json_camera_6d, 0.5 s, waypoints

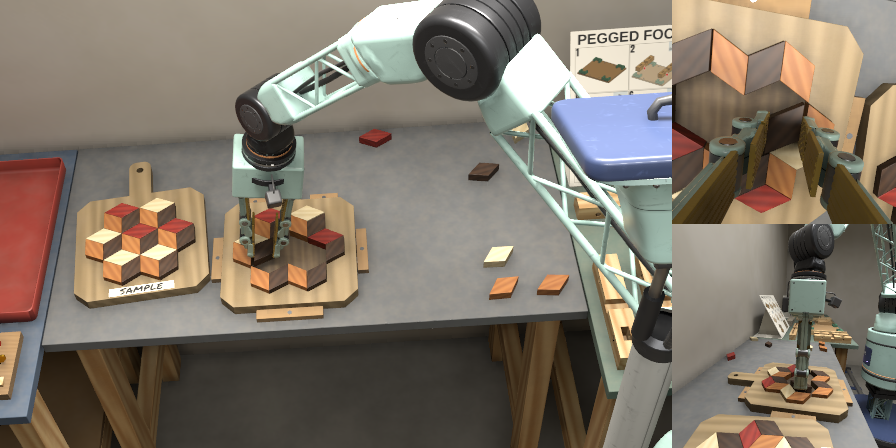R -132 34 1861, -9 65 76, -100 -3 -9, 33. Base. Camera 2285, -6 -65 -76
{"arm": {"position": [-0.132, 0.034, 1.861], "rotation": [0.034, 0.760, -0.649, -0.996, -0.030, -0.087], "gripper": 0.033}, "base": [0.000, 0.000, 0.000]}

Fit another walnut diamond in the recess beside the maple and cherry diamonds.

{"arm": {"position": [-0.133, 0.040, 1.867], "rotation": [0.033, 0.758, -0.651, -0.990, -0.062, -0.123], "gripper": 0.046}, "base": [0.000, 0.001, 0.000]}
